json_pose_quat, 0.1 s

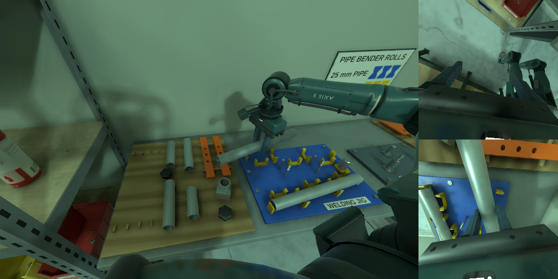R 421 -368 113, 0 0 -100, 100 4 0, 32. L 201 421 175, 0 0 -100, 8 -100 0, 110. Base. Head -24 40. Camera 107 -35 489, 70 -31 -64, -41 -91 0
{"right": {"position": [0.421, -0.368, 0.113], "rotation": [0.001, -0.692, -0.722, -0.001], "gripper": 0.032}, "left": {"position": [0.201, 0.421, 0.175], "rotation": [0.002, -0.999, -0.041, 0.000], "gripper": 0.110}, "base": [0.000, 0.000, 0.000], "head": [-0.417, 0.698]}

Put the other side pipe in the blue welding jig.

{"right": {"position": [0.410, -0.420, 0.114], "rotation": [0.000, -0.749, -0.662, 0.002], "gripper": 0.023}}
